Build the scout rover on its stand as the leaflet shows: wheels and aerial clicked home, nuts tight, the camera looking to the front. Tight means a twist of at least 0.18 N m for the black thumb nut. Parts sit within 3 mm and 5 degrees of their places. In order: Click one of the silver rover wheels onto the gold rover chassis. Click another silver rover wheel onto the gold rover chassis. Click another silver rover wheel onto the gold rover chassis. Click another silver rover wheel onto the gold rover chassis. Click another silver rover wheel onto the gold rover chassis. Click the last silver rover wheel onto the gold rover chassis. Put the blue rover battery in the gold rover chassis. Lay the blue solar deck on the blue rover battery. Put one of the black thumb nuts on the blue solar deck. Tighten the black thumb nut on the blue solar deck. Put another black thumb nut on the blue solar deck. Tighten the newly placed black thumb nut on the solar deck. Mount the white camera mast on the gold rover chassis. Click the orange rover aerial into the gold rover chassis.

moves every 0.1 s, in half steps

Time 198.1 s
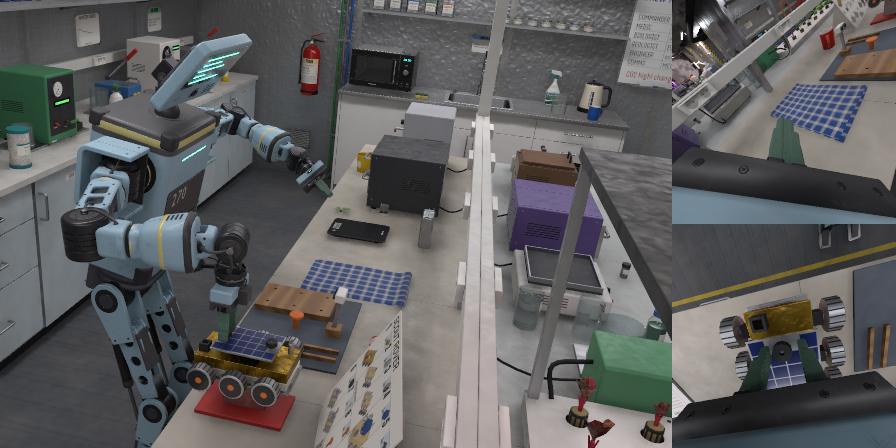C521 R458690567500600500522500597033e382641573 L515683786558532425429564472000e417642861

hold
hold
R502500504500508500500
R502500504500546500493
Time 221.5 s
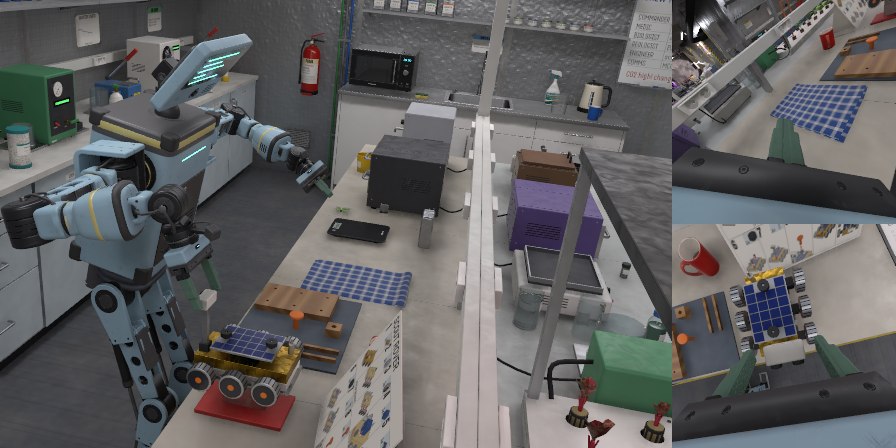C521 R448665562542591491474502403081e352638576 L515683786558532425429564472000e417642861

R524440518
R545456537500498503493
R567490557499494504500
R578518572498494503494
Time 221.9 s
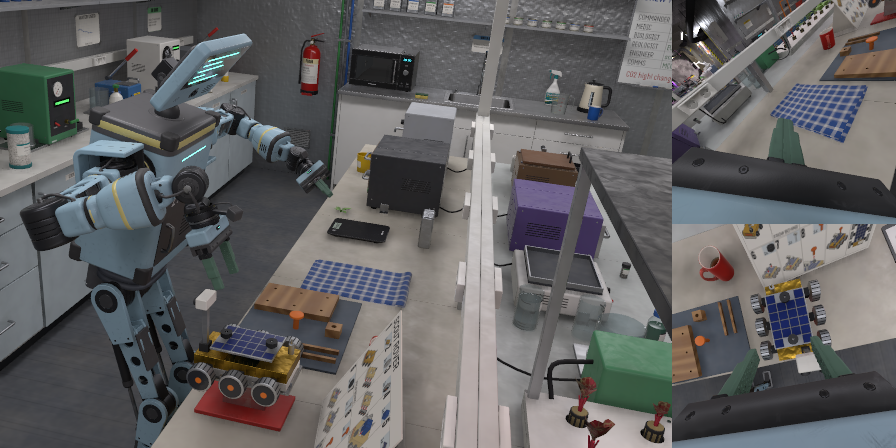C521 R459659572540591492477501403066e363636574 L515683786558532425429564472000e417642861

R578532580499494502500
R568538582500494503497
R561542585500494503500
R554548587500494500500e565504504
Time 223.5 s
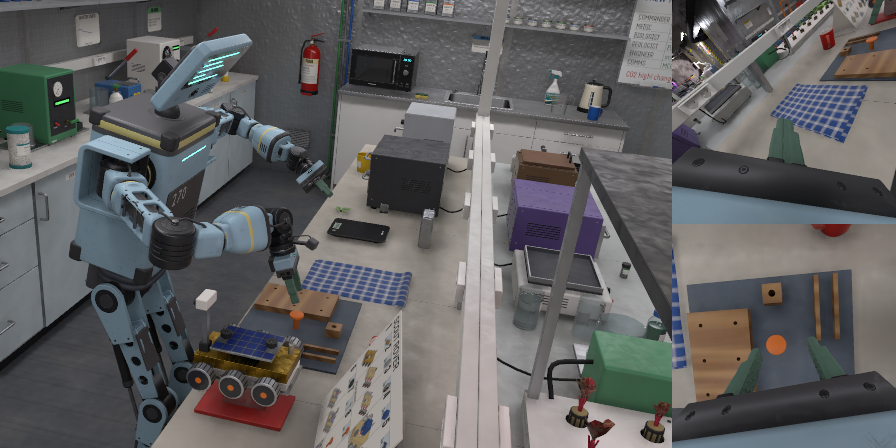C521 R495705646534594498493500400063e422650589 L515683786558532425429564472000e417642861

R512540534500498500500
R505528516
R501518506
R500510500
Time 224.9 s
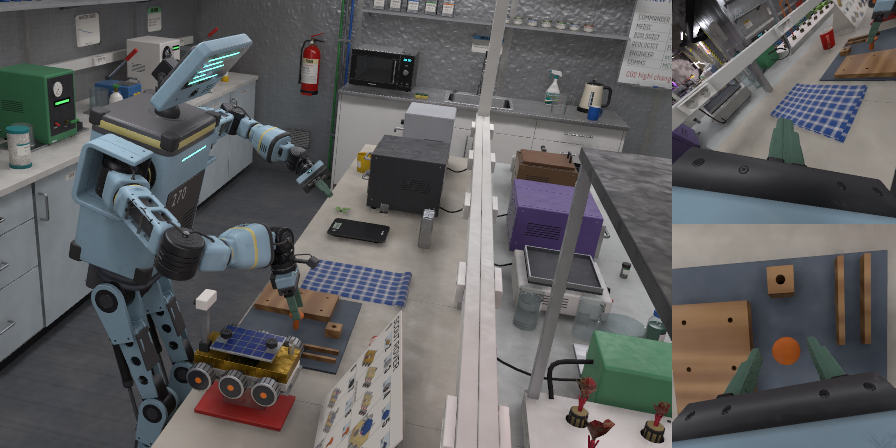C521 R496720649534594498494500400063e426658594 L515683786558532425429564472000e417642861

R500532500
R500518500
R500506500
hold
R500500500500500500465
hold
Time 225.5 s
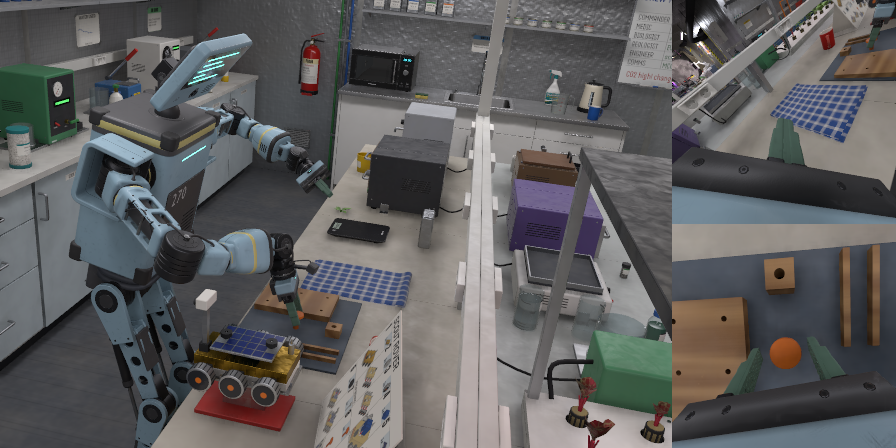C521 R496724649534594498494500400063e425660594 L515683786558532425429564472000e417642861

hold
hold
hold
hold
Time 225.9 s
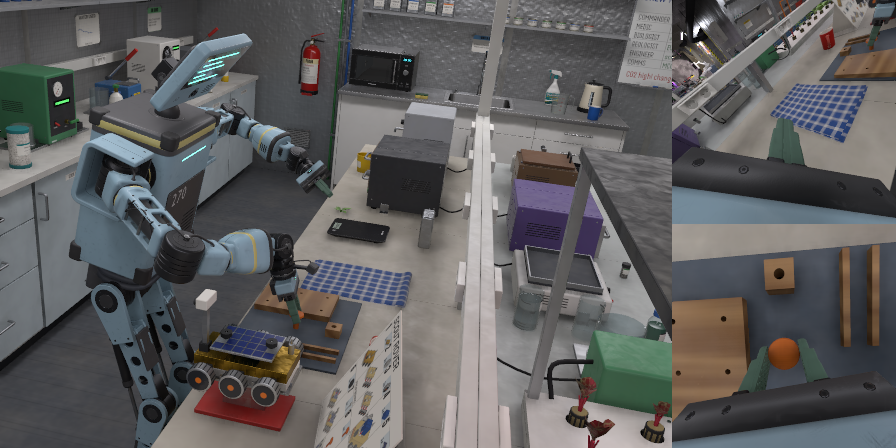C521 R496724649534594498494500400038e425660594 L515683786558532425429564472000e417642861

hold
hold
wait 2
R500482500e504486498
R501462498500502500500e502476494
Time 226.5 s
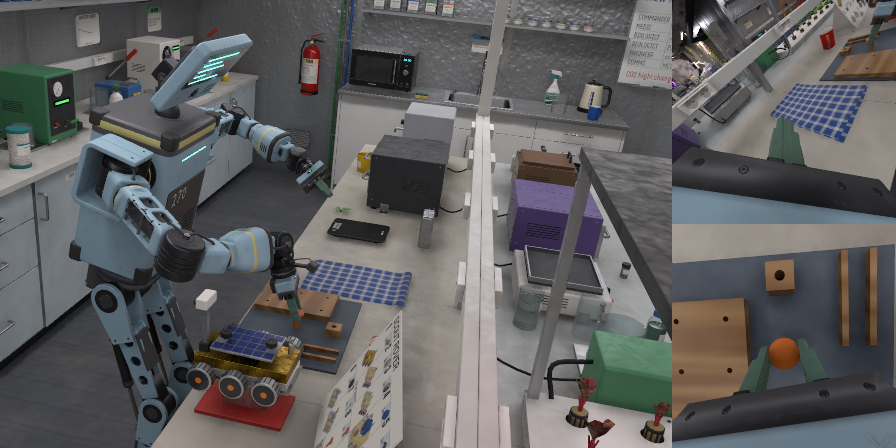C521 R496721649534594498494500400038e426659594 L515683786558532425429564472000e417642861

R502440484502506501500e497468488
R500430464503514502500
R499436436502524504500
R498446413504532505500
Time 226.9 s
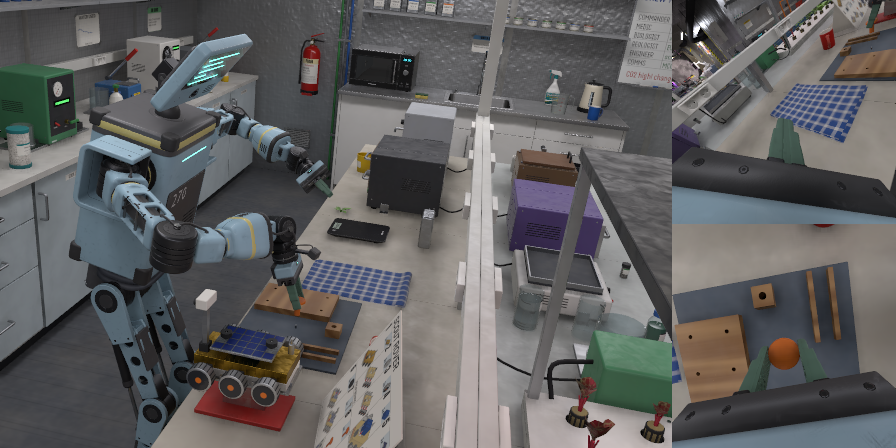C521 R496707639532595495482501402038e423652590 L515683786558532425429564472000e417642861

R499454403504534505500
R498454400504536505500
R500454402504536505500e470472480
R499454403504536505500e473472482
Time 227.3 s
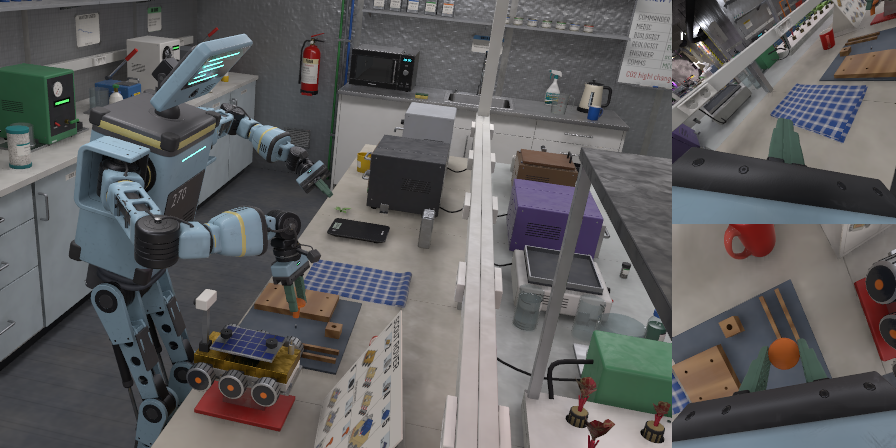C521 R496697618526596491456504410038e415647584 L515683786558532425429564472000e417642861

R499454403504536505500e478476486
R497456402505536506500e481480488
R500452402504536505500
R499454403504536505500
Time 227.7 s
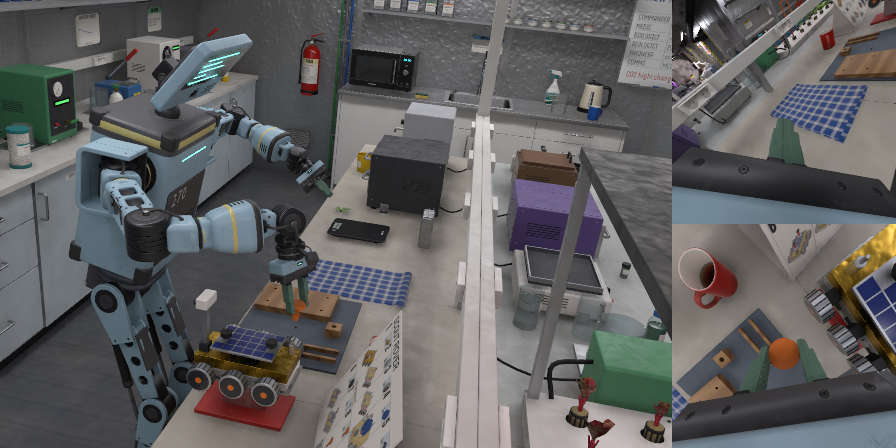C521 R495688597519597489434504425038e411642582 L515683786558532425429564472000e417642861

R499454406504536505500
R499454403504536505500
R499454403504536505500
R499454406504534505500
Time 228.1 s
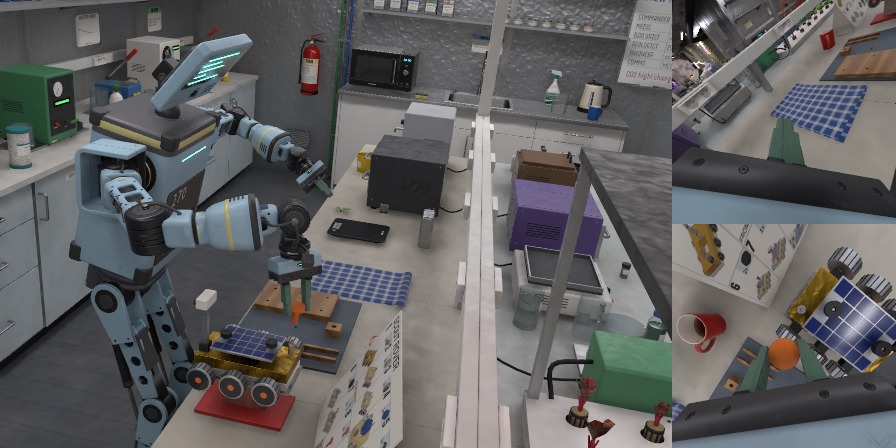C521 R495678576512599488416504446038e412639582 L515683786558532425429564472000e417642861

R499460416502530504500e521474511
R499472429500526503500e523476513
R498492453500518503500
R499510474499510502500
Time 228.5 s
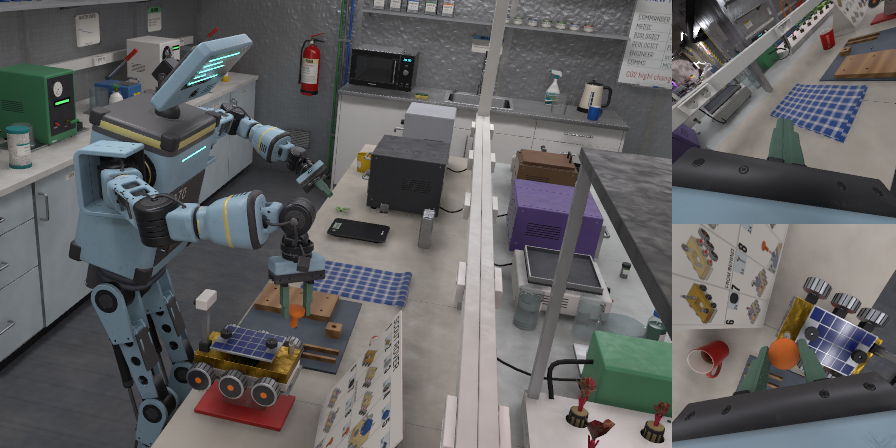C521 R495673563508599488408503460038e416635585 L515683786558532425429564472000e417642861

R500518487
R501514496500502500500
hold
hold
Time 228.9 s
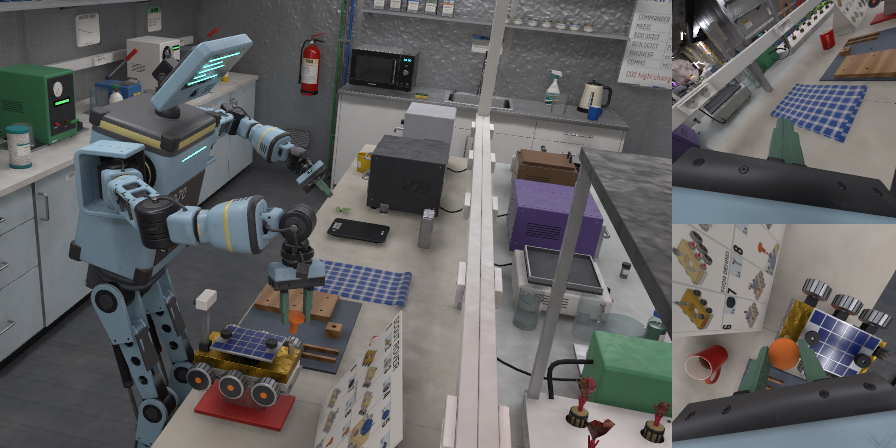C521 R495676562508599488408502461038e417636585 L515683786558532425429564472000e417642861

hold
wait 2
R500512497
R499522494503500500500
R501522496
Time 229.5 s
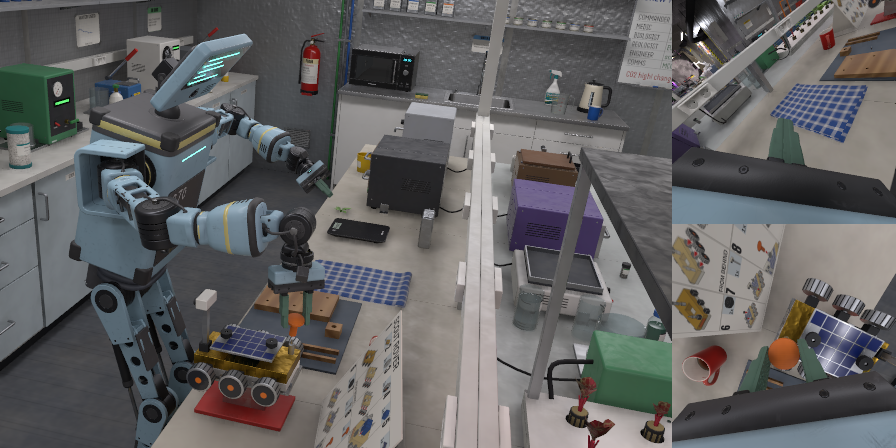C521 R495678562508599489408503461038e417637585 L515683786558532425429564472000e417642861

R501514498501500498500
R500510503
R499506502
R499504502
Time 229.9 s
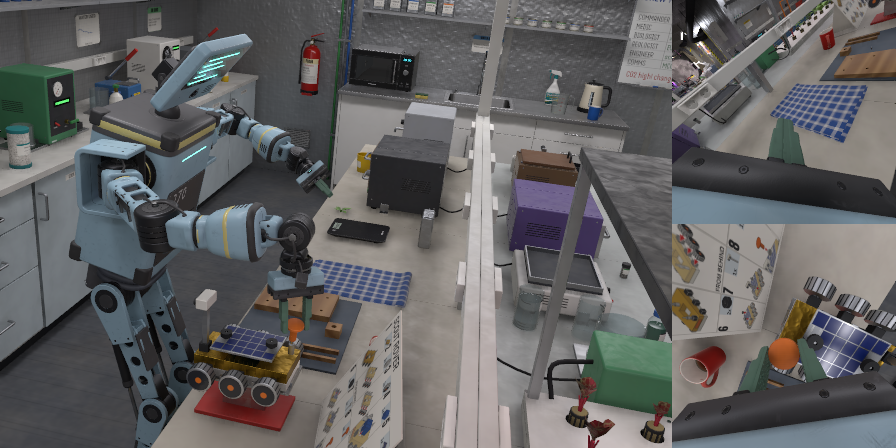C521 R495681561508599489408503461038e416638584 L515683786558532425429564472000e417642861

R500502503
R499502504
R498500506498500499500
R498500506488500496500
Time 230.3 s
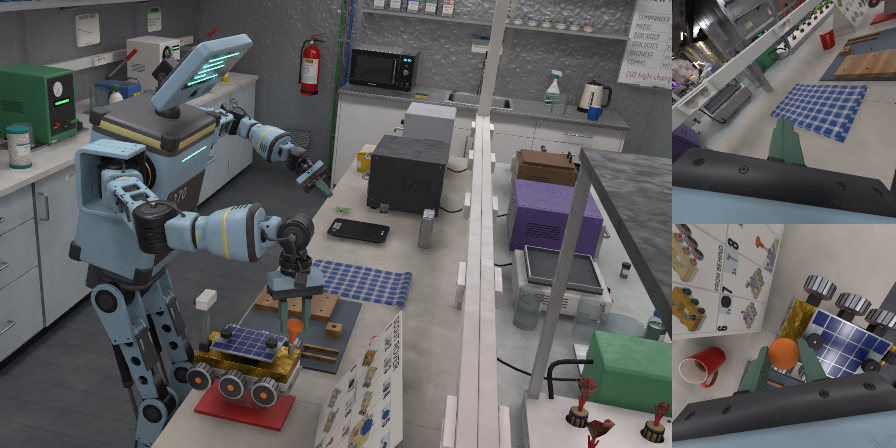C521 R495681562509599488408504462038e415638584 L515683786558532425429564472000e417642861

R498500506480500493500
R497502508477500490500
R498506506477500490500
R500508503486500495500
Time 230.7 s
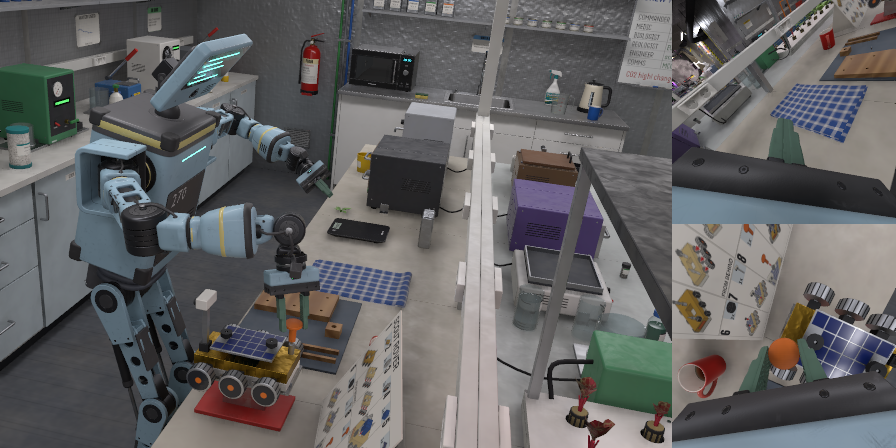C521 R494681563515595472408503461038e410639581 L515683786558532425429564472000e417642861

R500508500
R501504498
hold
hold
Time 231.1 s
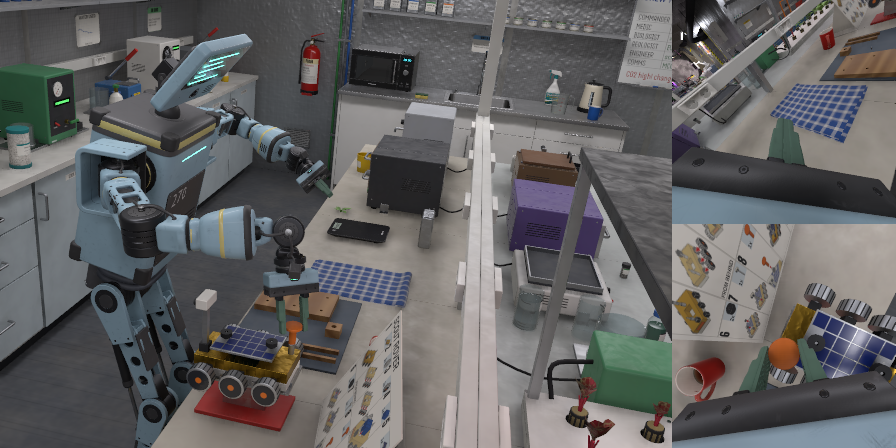C521 R495683563515594471408503462038e409640581 L515683786558532425429564472000e417642861

R501508498
R501518498498500499500
R502524497
R504530495
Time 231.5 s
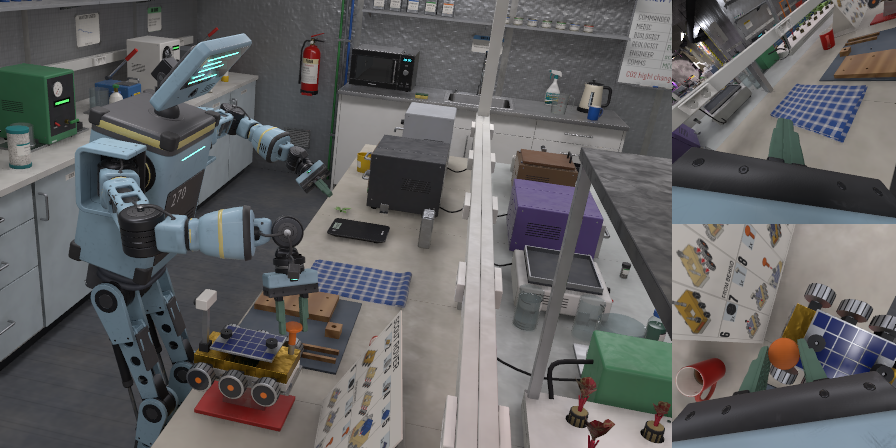C521 R494683563516594470408504462038e409640581 L515683786558532425429564472000e417642861

R504536495
R505540494
hold
hold
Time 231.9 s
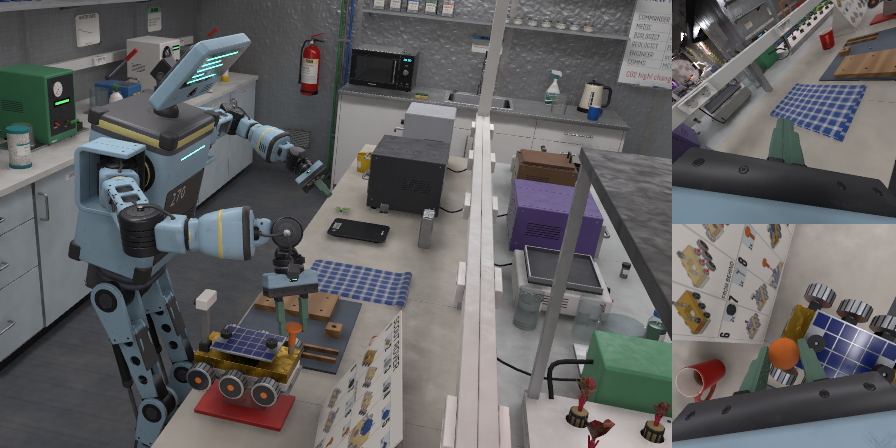C521 R495683563517594469408504462038e409640581 L514683787558532425429564472000e417642861

R504530495
R502520497
R501510498
R502500501e500490500
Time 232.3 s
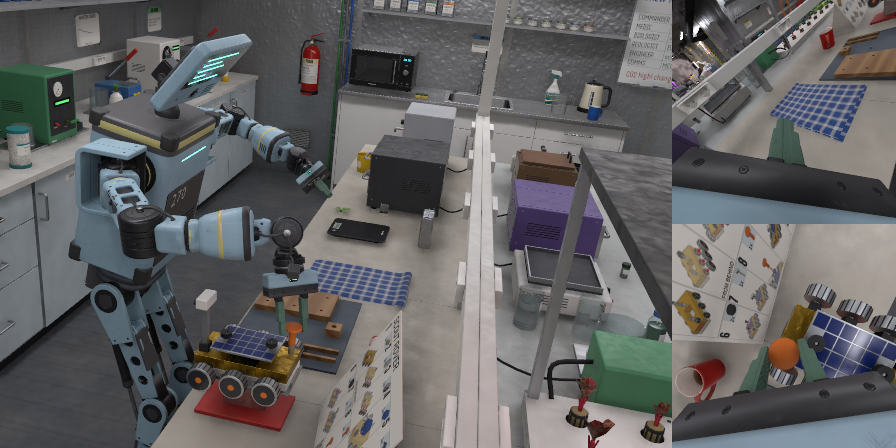C521 R495683563517594469408504462038e409641580 L515684786558532425429564472000e417642861

R502496501
R502494501
R502492501
R502490501
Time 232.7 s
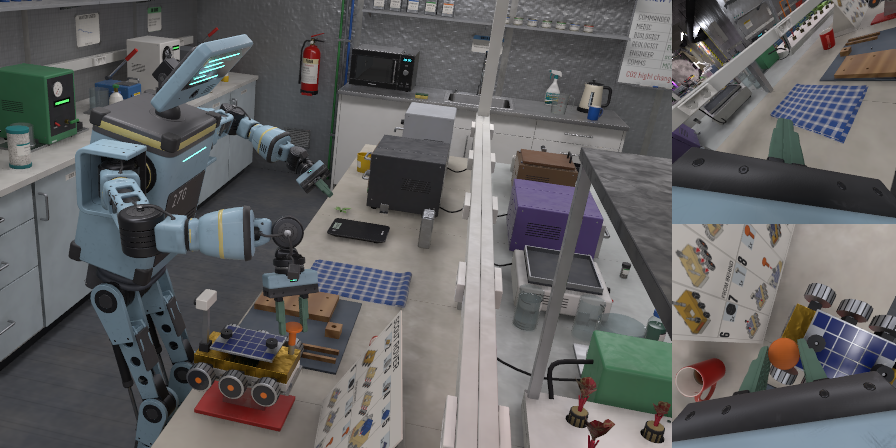C521 R495683563516594470408504462038e409639580 L515683786558532425429564472000e417642861

hold
hold
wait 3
R502494501
R502498501499500502515
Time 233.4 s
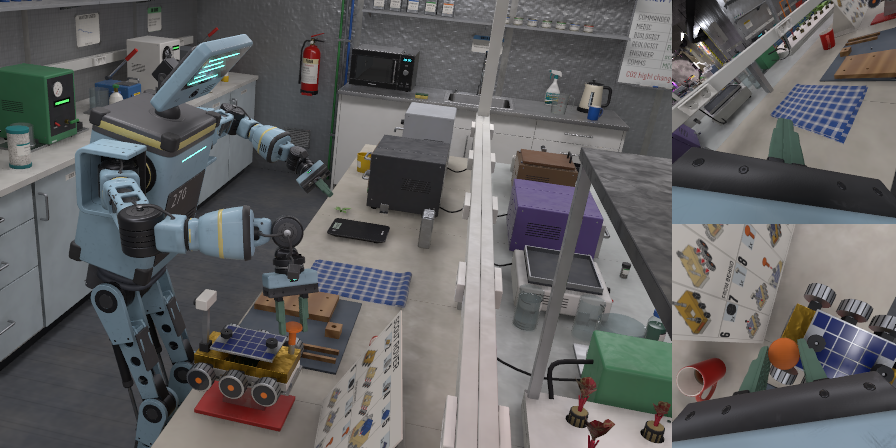C521 R495683563516594471408504462038e409639580 L515683786558532425429564472000e417642861

hold
hold
hold
R498502499
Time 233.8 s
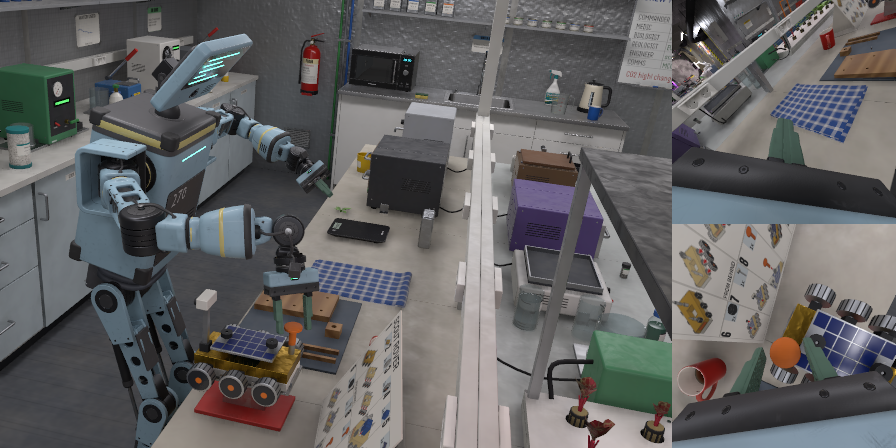C521 R495682563516594470408504462053e409639581 L515683786558532425429564472000e417642861

R498484499
R495464496502500501504
R483450479
R468444456500500500506
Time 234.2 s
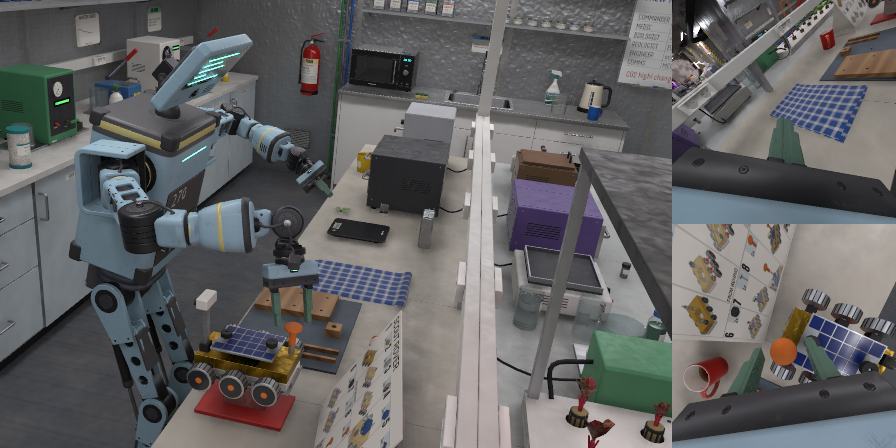C521 R493676561516594470408503461057e408637580 L515683786558532425429564472000e417642861

R450450434500500500500
R440458421500500500505
R436462416
R438460417500500500506
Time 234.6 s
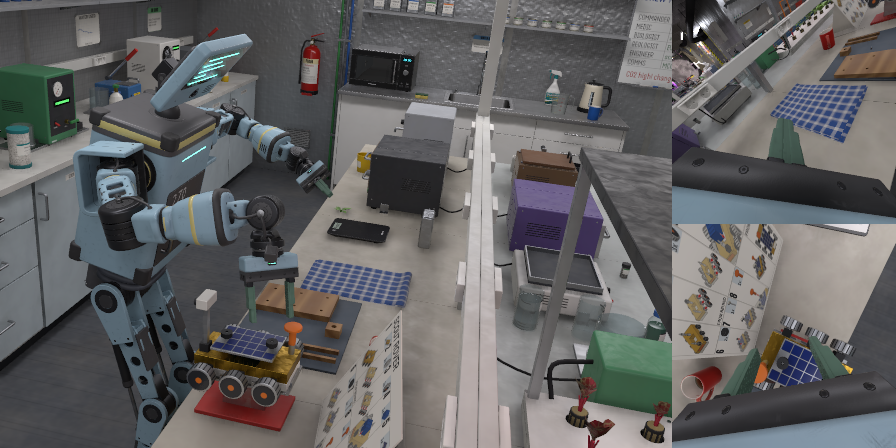C521 R482666545516594470408503461068e400634577 L515683786558532425429564472000e417642861

R438462417e466482492
R439464418502500501504
R445466427
R452474438
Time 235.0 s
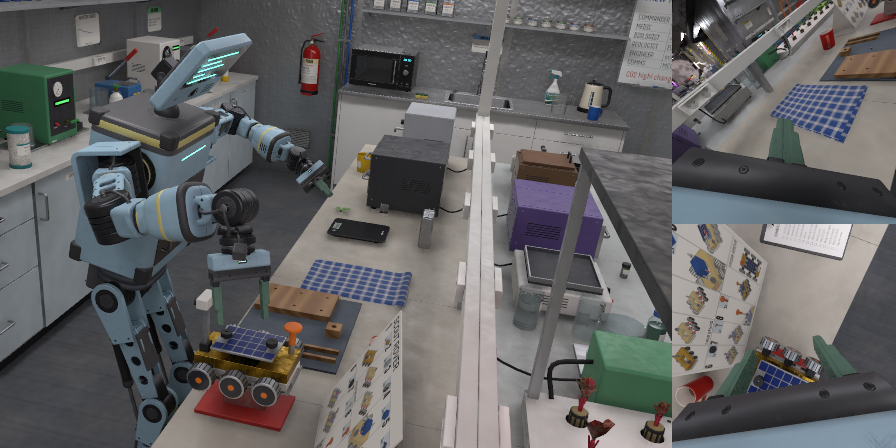C521 R469658528516594471408503461078e394631576 L515683786558532425429564472000e417642861

R465478453
R479486469
R489490481
R493494490500500500503
